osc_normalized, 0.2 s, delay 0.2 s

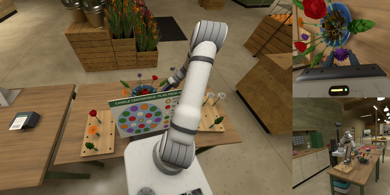R 511 -144 154, 3 56 -83, 28 -80 -53, 44. Base. Head -14 54. Camera -5 133 830, 57 -14 -81, -24 -97 0

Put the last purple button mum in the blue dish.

[0.005, 0.010, -0.011, 0.000, 0.000, 0.000, 0.24, 0.000, 0.000, 0.000, 0.000, 0.000]
